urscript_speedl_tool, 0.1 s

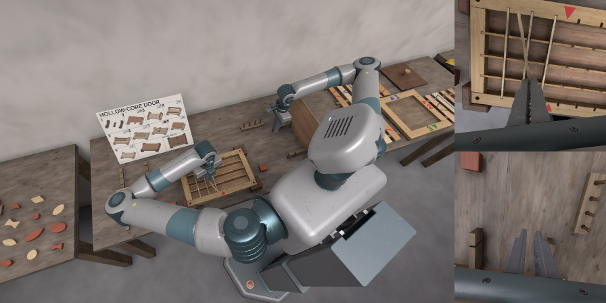R 280 962 736, 0 100 0, -33 0 94, 14. L -73 980 438, -1 100 -1, 81 1 59, 3. Base. Camera 1904, 2 85 52, 100 -2 0

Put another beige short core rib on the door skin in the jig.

speedl(in_tool([-0.004, 0.002, 0.002, 0.00, 0.00, 0.00]), a=5) # right
rq_move(227) # right
speedl(in_tool([0.007, 0.141, 0.039, -0.01, 0.02, 0.59]), a=5) # left
rq_move(255) # left
set_base([0.000, 0.000, 0.00])
